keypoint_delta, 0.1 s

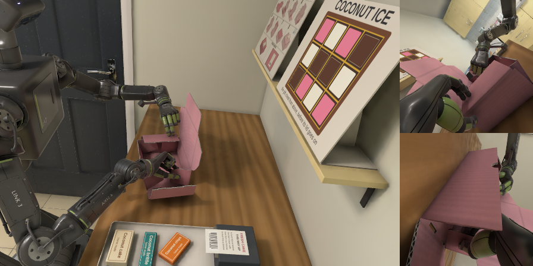R -21 658 788, 85 51 13, -11 -7 99, 0, tips 14 35 125, 23 48 123, 6 47 123, -10 43 56, -22 42 51. L -66 615 1003, 34 79 -51, -12 57 81, 39, tips 15 -20 125, 24 -73 125, 7 -74 126, -10 -41 66, -21 -39 60. Base. Camera 706, 5 51 86, 100 -10 0

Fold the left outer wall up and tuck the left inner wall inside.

R504503482498501519492499527t505533485i498493496m499486491r500500500l501500501 L500502501500498496499503503t500501500i500501500m500500500r500500499l500500500 B500500500
